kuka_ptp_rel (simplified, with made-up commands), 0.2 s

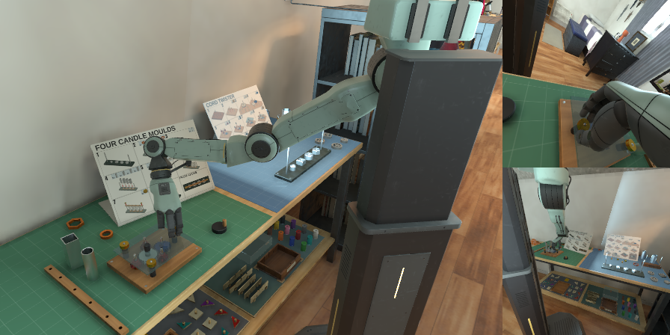R joints -74 49 39 34 -103 -113, 146 605 76, 0 0 -100, -98 -18 0, 27, tips 19 33 149, 31 79 150, 8 79 150, -13 48 79. Torso joints 730. Base. Camera -835 509 821, 87 -13 -47, -14 -99 3

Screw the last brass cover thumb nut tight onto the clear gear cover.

PTP_REL {A1 0.08, A2 -0.39, A3 0.75, A4 0.21, A5 0.01, A6 0.63}
GRIP(23.6)
SET_thumb({thumb_x 0.8, thumb_y 2.2, thumb_z 0.0})
SET_index({index_x 0.0, index_y -1.2, index_z 0.0})
SET_middle({middle_x 1.0, middle_y -3.3, middle_z 0.0})
